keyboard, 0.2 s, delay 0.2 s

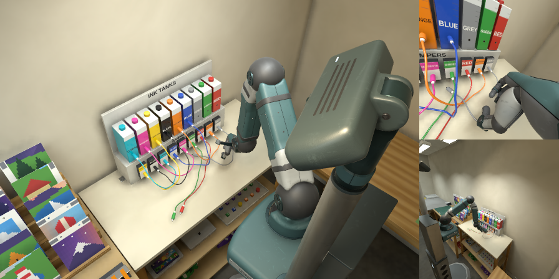R 65 1110 946, -38 92 2, 19 6 98, 13, tips 17 27 106, 17 67 107, 7 43 74. Base. Camera 1197, 0 74 68, 100 -1 0

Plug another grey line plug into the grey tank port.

> a2 f18 s4 i1 q2 l1
